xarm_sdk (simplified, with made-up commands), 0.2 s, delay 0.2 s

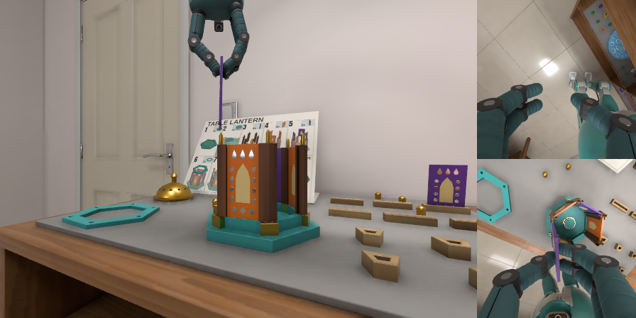R 507 -155 276, -3 -6 -100, -33 -94 6, 0, tips 0 -7 145, 12 8 146, -12 8 146. L 327 324 235, 0 0 -100, 0 -100 0, 35, tips 0 27 145, 12 -25 146, -12 -25 146. Base. Head -25 0. Camera 180 -37 124, 91 -42 0, -42 -91 0
right.set_servo_cartesian([507.0, -154.5, 276.2, 176.3, 0.5, -19.5])
right.set_gripper_position(0)
right.move_thumb(0.0, -7.0, 144.5)
right.move_index(11.5, 7.8, 146.0)
right.move_middle(-11.5, 7.9, 146.1)
left.set_servo_cartesian([326.8, 324.0, 234.6, 180.0, 0.0, 0.0])
left.set_gripper_position(237)
left.move_thumb(0.0, 26.8, 145.3)
left.move_index(11.5, -25.5, 146.3)
left.move_middle(-11.5, -25.5, 146.3)
base.move(0.0, 0.0, 0.0)
head.move(-24.6, 0.0)

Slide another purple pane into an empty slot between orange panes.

right.set_servo_cartesian([506.9, -154.5, 270.2, 176.5, 0.6, -19.7])
right.move_thumb(0.0, 15.7, 129.7)
right.move_index(11.5, -11.6, 135.9)
right.move_middle(-11.5, -11.5, 135.9)
left.set_servo_cartesian([326.8, 323.6, 235.1, 180.0, 0.0, 0.0])
left.set_gripper_position(241)
left.move_thumb(0.0, 27.5, 145.3)
left.move_index(11.5, -26.0, 146.1)
left.move_middle(-11.5, -26.0, 146.1)
